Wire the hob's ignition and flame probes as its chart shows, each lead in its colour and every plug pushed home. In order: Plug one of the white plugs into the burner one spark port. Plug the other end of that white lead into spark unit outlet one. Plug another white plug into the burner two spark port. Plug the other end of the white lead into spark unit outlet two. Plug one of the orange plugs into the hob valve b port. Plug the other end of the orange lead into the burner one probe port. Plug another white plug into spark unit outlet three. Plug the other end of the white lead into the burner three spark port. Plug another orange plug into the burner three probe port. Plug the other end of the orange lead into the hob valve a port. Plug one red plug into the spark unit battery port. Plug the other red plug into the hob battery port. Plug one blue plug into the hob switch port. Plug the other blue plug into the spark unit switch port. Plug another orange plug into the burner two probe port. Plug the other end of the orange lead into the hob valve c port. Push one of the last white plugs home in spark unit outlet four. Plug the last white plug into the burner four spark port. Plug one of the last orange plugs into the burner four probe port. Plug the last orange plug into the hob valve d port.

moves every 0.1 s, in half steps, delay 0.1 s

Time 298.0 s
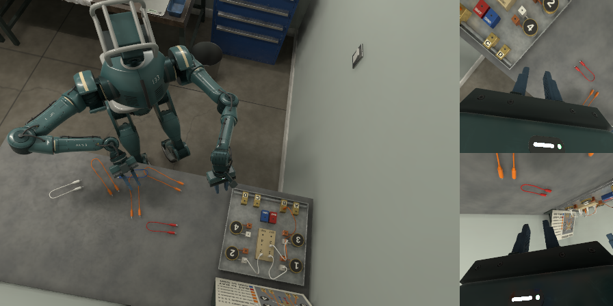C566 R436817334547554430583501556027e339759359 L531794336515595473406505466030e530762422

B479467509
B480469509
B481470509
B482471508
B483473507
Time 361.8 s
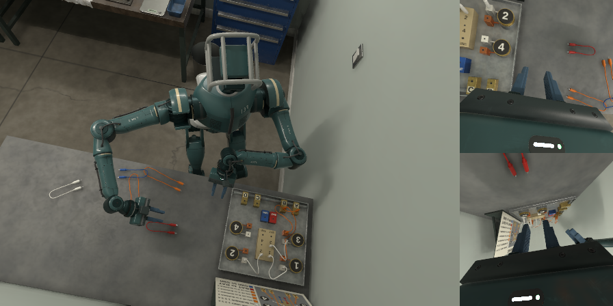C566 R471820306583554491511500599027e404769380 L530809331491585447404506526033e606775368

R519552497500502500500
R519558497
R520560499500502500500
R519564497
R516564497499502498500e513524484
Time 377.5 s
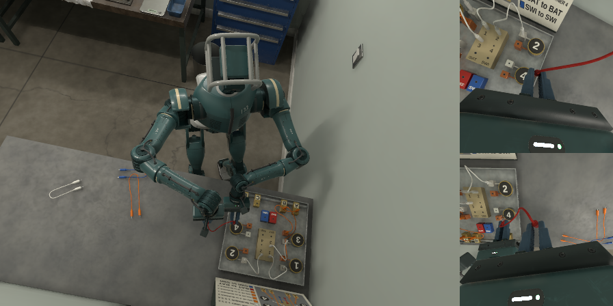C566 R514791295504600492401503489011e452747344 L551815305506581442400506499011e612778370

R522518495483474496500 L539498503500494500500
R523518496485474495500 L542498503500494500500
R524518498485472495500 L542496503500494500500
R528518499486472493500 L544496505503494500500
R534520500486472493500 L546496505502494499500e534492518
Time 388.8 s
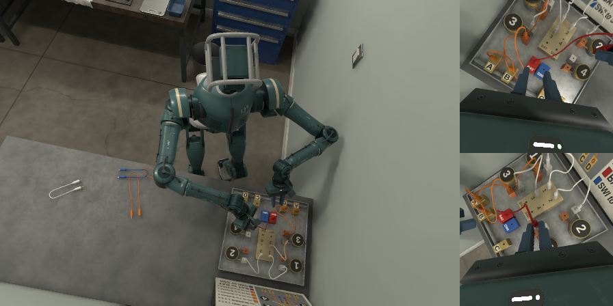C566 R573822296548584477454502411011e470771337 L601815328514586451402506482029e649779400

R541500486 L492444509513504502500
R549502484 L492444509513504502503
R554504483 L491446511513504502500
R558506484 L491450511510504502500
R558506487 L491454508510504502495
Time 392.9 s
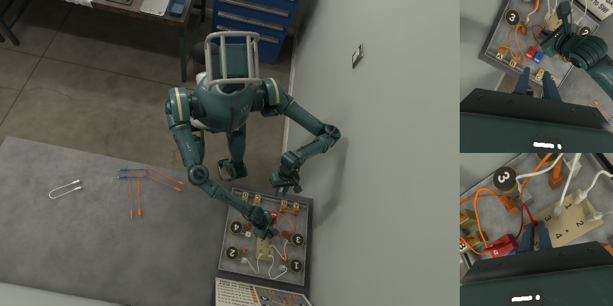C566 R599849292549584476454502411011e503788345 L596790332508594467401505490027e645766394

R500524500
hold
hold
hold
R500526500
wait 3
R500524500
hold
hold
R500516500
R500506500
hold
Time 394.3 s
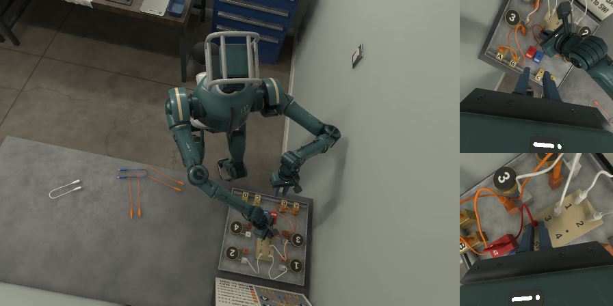C566 R599849292549584476454502411011e503788345 L597790332508594468401505490027e645766394

hold
L500500500
hold
hold
R500502500
R500500500
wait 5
R498498501
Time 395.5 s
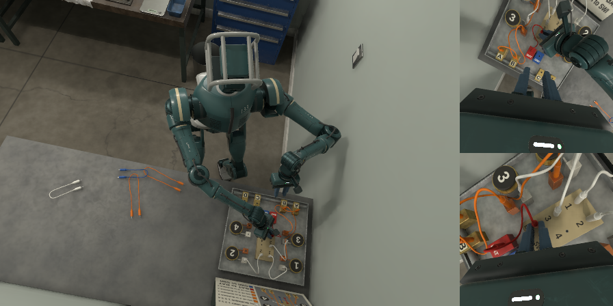C566 R599849292548584477454502411011e503787345 L597790332508594468401505490027e645766394

R497496500
hold
hold
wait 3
R498498501500500500515
R498500501500500500514
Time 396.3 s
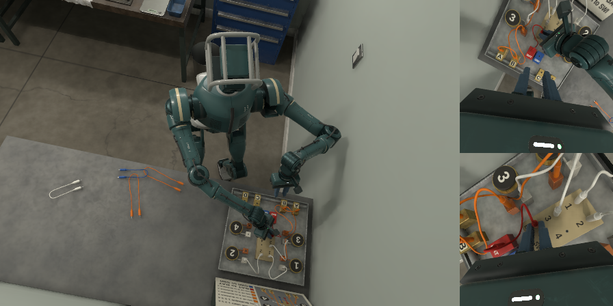C566 R599849292548584477454502411011e503787345 L597790332508594468401505490027e645766394

hold
hold
hold
hold
hold
R495490504
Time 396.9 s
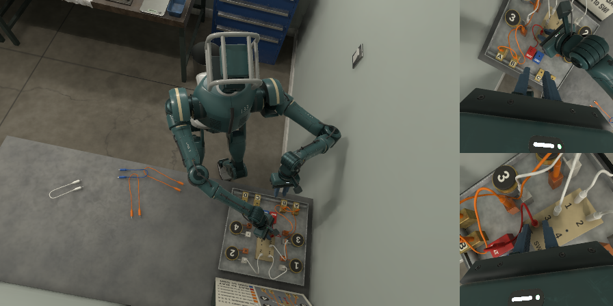C566 R598849292548584477454502411025e503787345 L597790332508594468401505490027e645766394

R488478508
R479466510
R473454515
R463440516 L500500500500498500500
R455432512501498502505 L498500501503496500500
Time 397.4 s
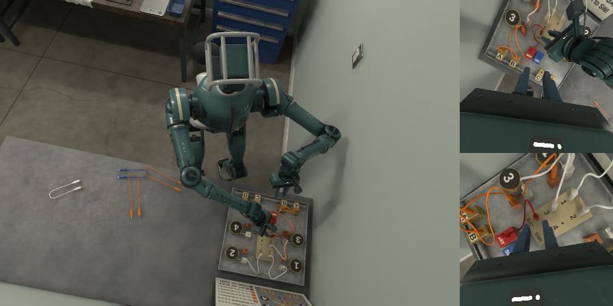C566 R593840295548584477454502411025e495783342 L597790332508594468401505489027e645766394

R448434510 L497500503506496500500
R444440511501500502500e439460487 L494500502506494500500
R435450511501500502500 L489502502508490501500
R428460512 L486502502513486502500e483486483
R421466510 L482502500514484504500e483478483
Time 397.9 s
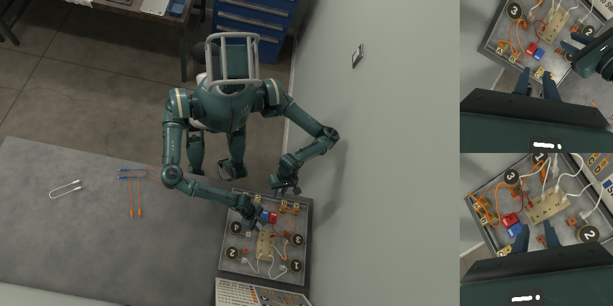C566 R577823298548585477454502411030e477774337 L595791333509596474402505483027e642766391

R420472511 L477502501514482504500e480474483
R420474511 L471504504514480504500e477470483
R417480514501502502500 L470506502515478505500e474474482
R415480512 L467504502517476507500
R418484512 L464506502516476510500
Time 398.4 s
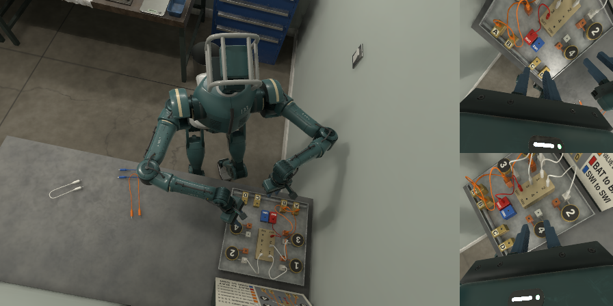C566 R555816301547585477453502412030e455770340 L587791334508599490406504465027e636759386

R421486510e427490529 L462506501518476511500e475488480
R421490510 L463506503518476511500e474480482
R425494511 L460506503515476511500
R428500512501502502504 L460510503516476513500
R434500512 L457510502516476513500
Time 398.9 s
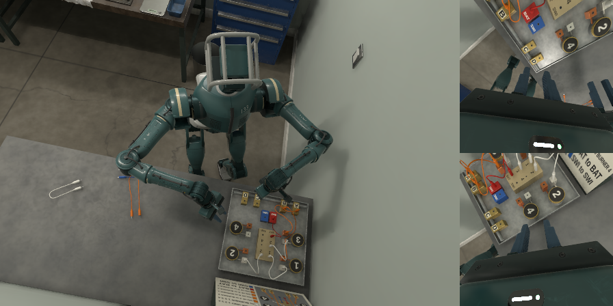C566 R533813304547585477453502412030e435769348 L576793335498600507417503444027e629756381

R437500512 L454512502515474514500
R438500511 L452514502515476514500
R441502511 L453514501513476515500
R444502511 L453514501512476516500e487514490
R447500512501502502503e463498537 L452516502513476518500
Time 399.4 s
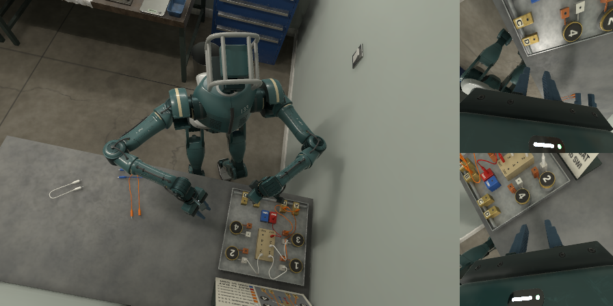C566 R516813308547585477452502412034e420770358 L563797336482597519432501427027e623761376

R448500510 L450516501513474518500
R453500509 L450516501510474518500
R454504508501500502496 L450518501509476519500
R453502506 L450516501509476519500
R454500505 L452516502509476519500
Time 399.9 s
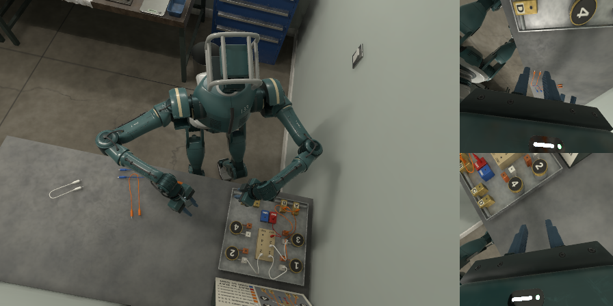C566 R502814310546586477451502413037e411770368 L549801336461589522451500413027e621766374

R457498505500500500506 L450516503506476519500
R461498504 L452516502506476519500
R460500503500502500500 L453514501505476522500
R462502501 L454514502504476520500
R462502501 L454516502503474521500
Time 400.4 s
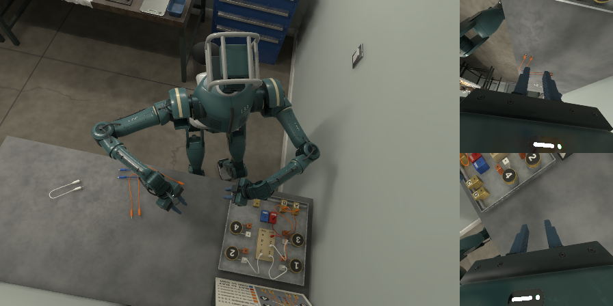C566 R490813311545586476451502413033e405770378 L535806337441579516473499404027e622775375

R463500500 L456516501501474520500
R466500500500502500500 L457514502501476520500
R467500499 L457514502500476521500
R470500499 L457516502500476521500e507522508
R475500498 L463514503500478518500
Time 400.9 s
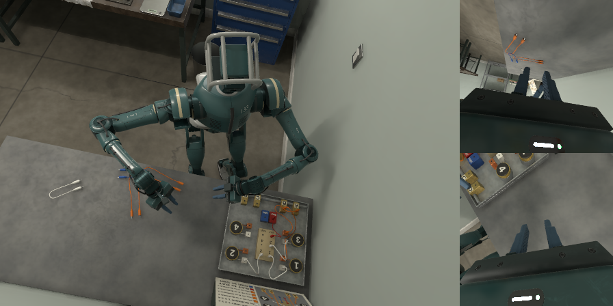C566 R481814311545586476450502414033e402770385 L522810338424566500497497400027e624783377

R479500497501502502500 L472510501499482514500
R485500497 L479508500496488511500
R490500498 L486506502498492507500
L491502502
L497500500500498503500
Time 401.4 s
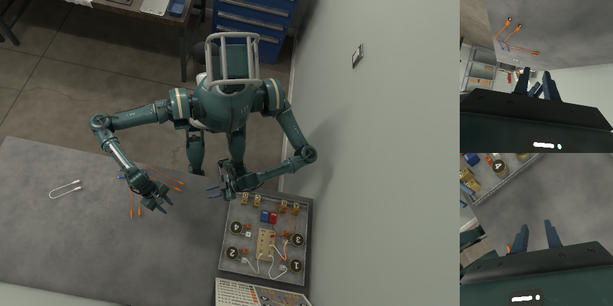C566 R476814311545586476449502414033e401771387 L515813339419557489511496401027e624787378

hold
L502500499500500500500
hold
hold
B499499500
B498497500
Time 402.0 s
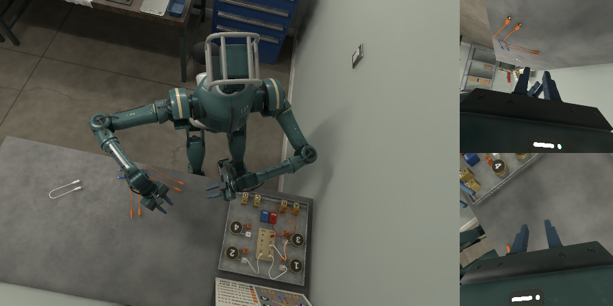C566 R476814311545586476449502414033e401771387 L515813339418556489511496401027e624787378

B496493499
L498500501 B494489498
L498500501 B492485497
B491481497
B489478496
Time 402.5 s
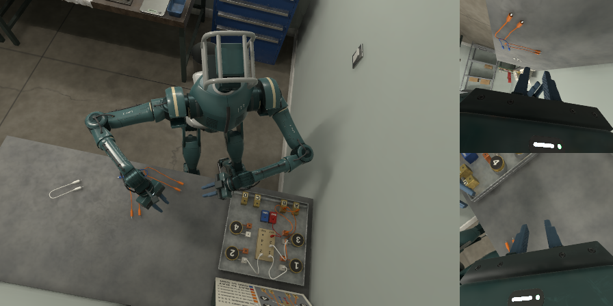C566 R470814313544586476449502414033e395771389 L509813340418556489510496401027e619787379

B487475496
B485473495
B484470495
B483468495
B482466494
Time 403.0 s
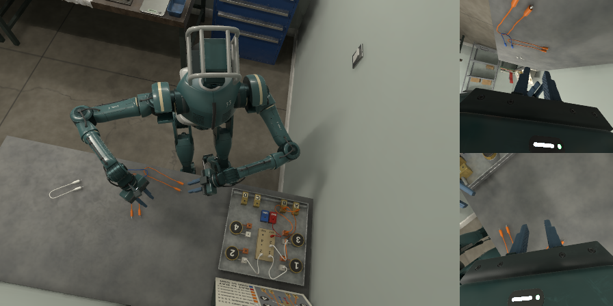C566 R453814317544586475447502415033e379771395 L492813344418556491509496400027e602787381

B481464494
B481464494
B480463494
B480463493
B480462493
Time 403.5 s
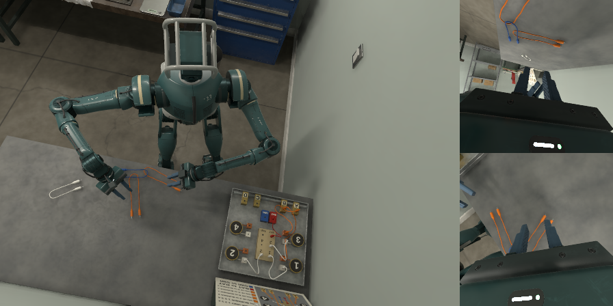C566 R428814325543586474445502416033e356771404 L468813351418556493507496400027e579787385

B481462493
B481463494
B481465494
B482467495
B484469495
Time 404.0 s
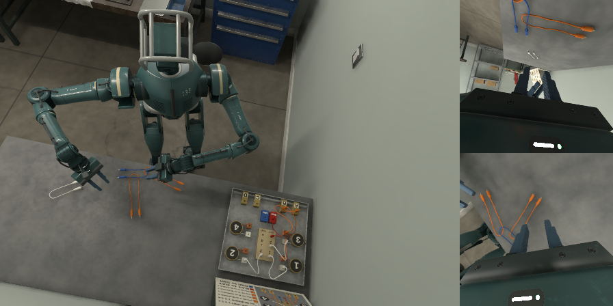C566 R403814333543586473443502418033e333771414 L443813358418557495504496400027e555787389

B485472495
B486474495
B487476496
B489479497
B491483497
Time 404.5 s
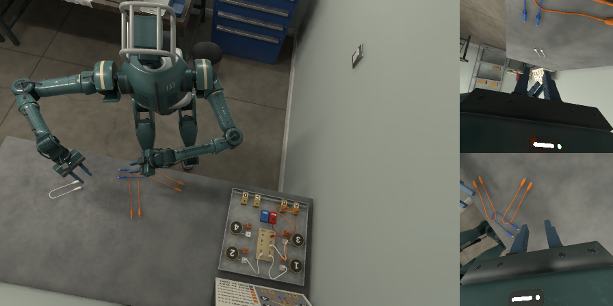C566 R384814339542586472442502419033e316771422 L425813364418557496502496400027e537787393

B493486497
B495490498
B497494499
hold
hold
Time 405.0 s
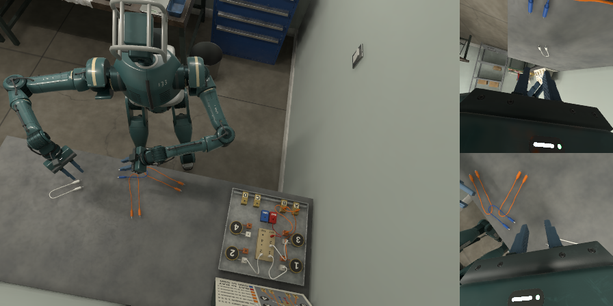C566 R375814342542586472441502419033e308771426 L417813366418557497501496400027e529787395

hold
hold
hold
L497508500
L492518499
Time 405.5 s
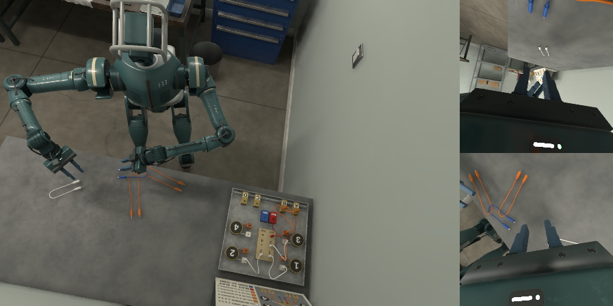C566 R375814342542586472441502419033e308771426 L417813366418556497501496400027e529787395

L487530500
L484540500500498500500
L482550500
L482558500
L482562500500498500500
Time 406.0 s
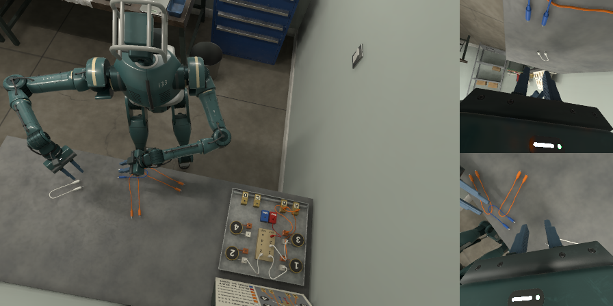C566 R375814342542586472441502419033e308771426 L413824366418556496502496400027e526792394

L482562500
L486562499e481526503
L487562500
L490564501
L490562501
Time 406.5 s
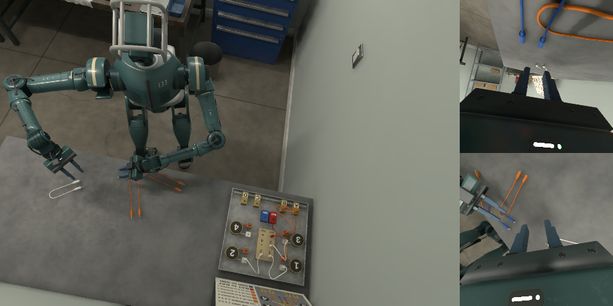C566 R375814342542586472441502419033e308771426 L408841366418556496503497400027e520801395

L494556500
L496548498
L497534500
L497524500
hold
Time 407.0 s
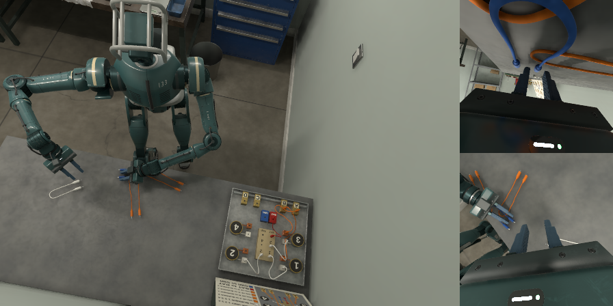C566 R375814342542586472441502419033e308771426 L407854366417556496503496400027e516809398

L500504500
hold
hold
L500500500500500500473
hold
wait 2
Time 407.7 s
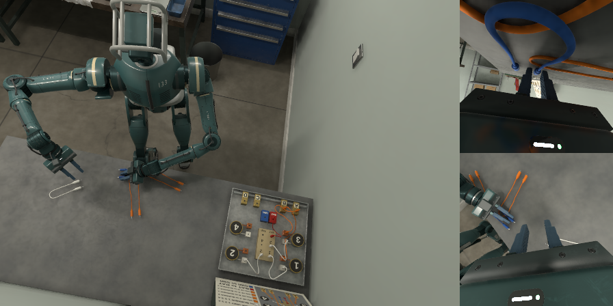C566 R375814342542586472441502419033e308771426 L407855366418556495503496400014e516810399

hold
hold
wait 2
L500490500
L502478499
L503466500499498498500e510472487
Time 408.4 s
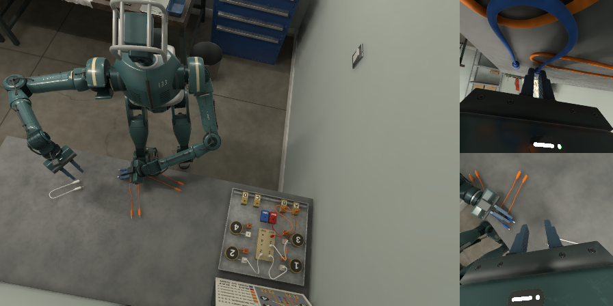C566 R375814342542586472441502419033e308771426 L407854366418556496503496400011e516810399

L503458500
L503448500500500497500
L503438500
L503434497500500497500
L502436496500500497500e505456485
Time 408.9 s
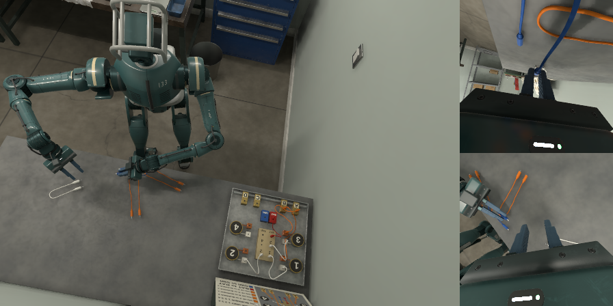C566 R375814342542586472441502419033e308771426 L407840366419558495504496400011e519801395

L502434493502500496500
L502434493502500496500
L502438493500500497500
L502438487499500496500
L503438485500500494500
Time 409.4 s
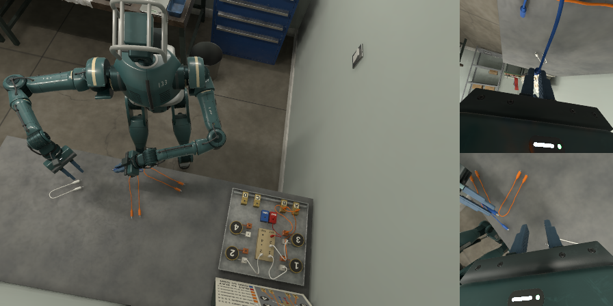C566 R375814342542586472441502419033e308770426 L408822364421561495504496400011e520790392

L501438486502500496500
L502438487502500496500e495458491
L502436487
L502436487499500496500
L504436486499500496500
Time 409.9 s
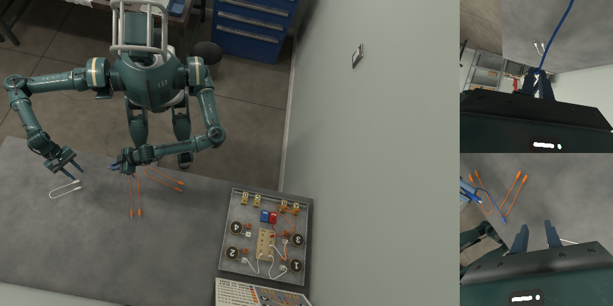C566 R375814342542586472441502419033e308771426 L409804360423564495504497400011e518779389

L504436486500500497500
L504438486500500497500
L504438486500500497500
L504438486502500496500e489458499
L505436485
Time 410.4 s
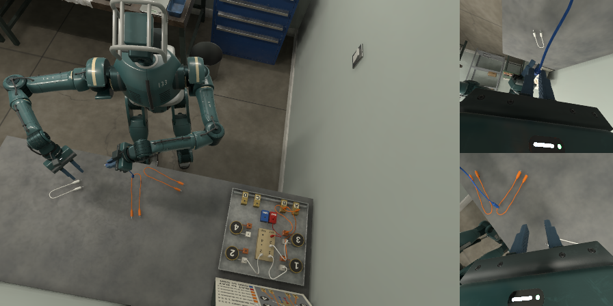C566 R375814342542586472441502419033e308770426 L410787357426567495504497400011e515770388

L504436486500502497500
L504436486499502496500
L504440486
L504446486500500497500
L505454488
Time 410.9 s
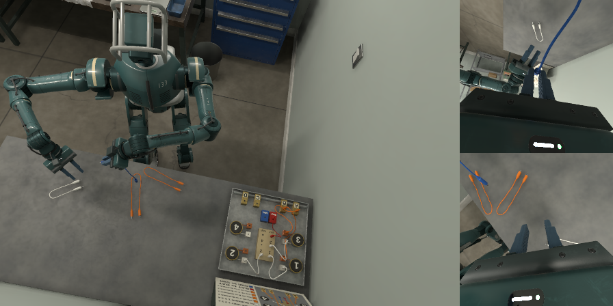C566 R375814342542586472441502419033e308771426 L411769353428569496503497400011e511759388

L502466493
L502476496
L502488496499500498500
hold
hold
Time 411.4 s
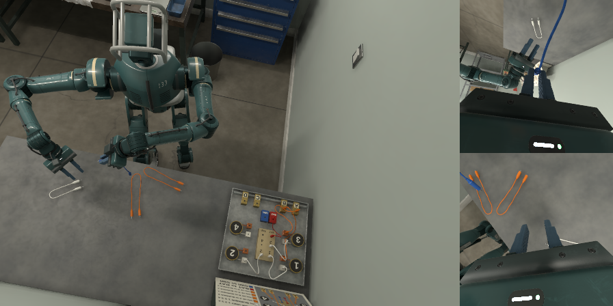C566 R375814342542586472441502419033e308771426 L412762351429570496502497400011e507754388

hold
hold
hold
hold
hold
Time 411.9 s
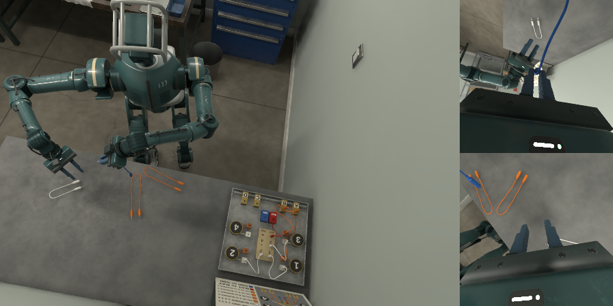C566 R375814342542586472441502419033e308771426 L412762351429570496502497400011e507754388

hold
hold
hold
hold
hold
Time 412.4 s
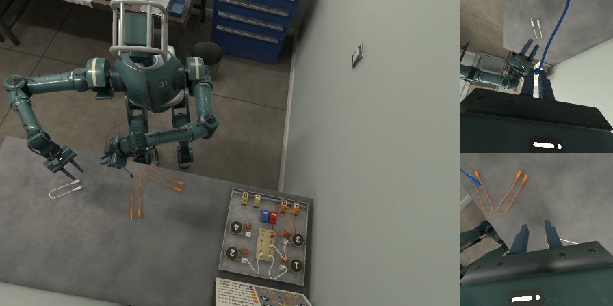C566 R375814342542586472441502419033e308771426 L412762351429570496502497400011e507754388

hold
hold
hold
hold
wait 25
R505502506500502500500
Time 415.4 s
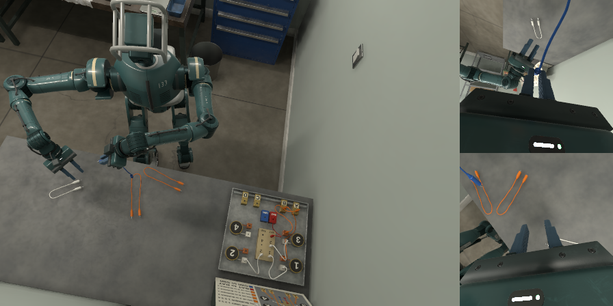C566 R375814342542586472441502419033e308771426 L412762351429570496502497400011e507754388

R515502514500504500500
R524504522500508500500
R532506528500512500500
R539510533501514502500
R547510536501516502500
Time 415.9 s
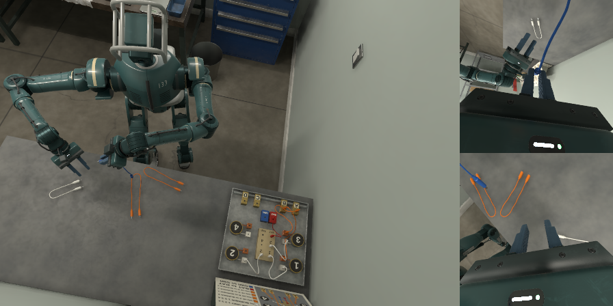C566 R381815348540586469435502424033e308771427 L412762351429570496502497400011e507754388

R554510535500516500500
R556510531500516500500
R559512526503516500500
R561512522503518500500e520498443
R561512516500516500500
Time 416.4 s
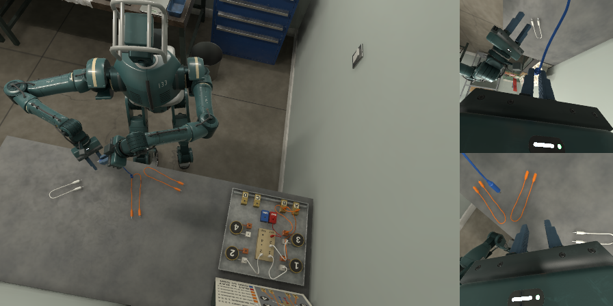C566 R396818356534587464424502435033e310772420 L412762351429570496502497400011e507754388

R561514513500516500500
R562514507502516499500 L500500500
R565512502500514500500
R565512499501512502500e561506418
R563512493501512502500
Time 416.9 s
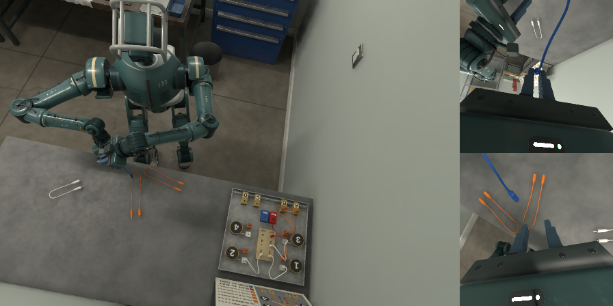C566 R413822358528587460416502447033e320774400 L412762351429570496503497400011e508754388

R558508482500510500500
R552508471500506497500
R540506463
R528502462500500500500
R518498469
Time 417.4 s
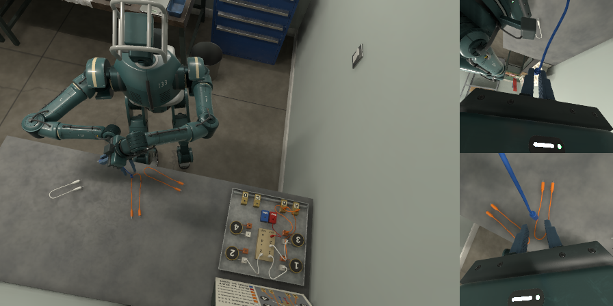C566 R426824351525587458412503452033e336776385 L412762351429570496503497400011e507754388

R510498478
R504500489
R502500496
hold
hold
R500500500500500500467
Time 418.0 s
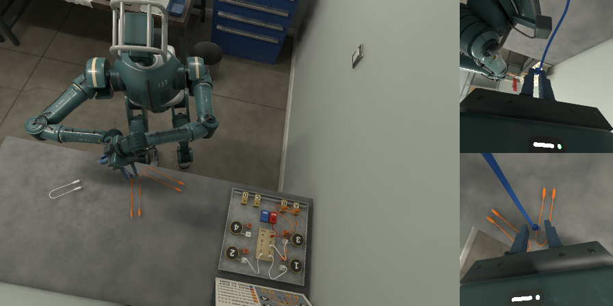C566 R428824347525587458412503452033e339776382 L412762351429570496502497400011e507754388

hold
hold
hold
hold
hold
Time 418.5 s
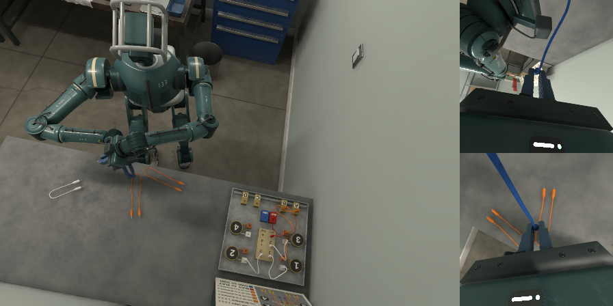C566 R428824346525587458412503452011e339776382 L412762351429570496502497400011e507754388

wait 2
L506502498502504499500
R499500498 L515502495502508496500
R497500497500498500500 L525504492501514492500
R497498497 L533508490501520489500
R498498494500496500500 L541510486500524484500
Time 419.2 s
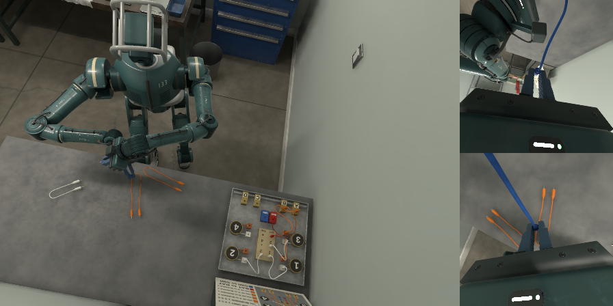C566 R428824346526587459413503452011e338776383 L415763350431572501496497400011e507754388

R498496491498494501500 L548512482500526482500
R498496491499494498500 L549512484499526480500
R498496491499496498500 L552514484497528481500
R498496491500496500500 L552516484496528480500
R502496490500494500500 L554518483493526480500
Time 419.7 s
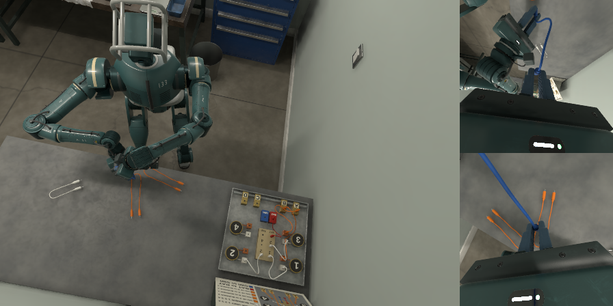C566 R428823344528587459415503448011e337776384 L429766345445582516471499404011e500752388

R504496489499494498500 L555518484493524480500
R504496489497494500500 L555520484492524478500
R505494488497494500500 L552522484490524479500
R510494487499492498500 L552524484490524479500
R514492485499492498500 L554528483489524478500e504492502
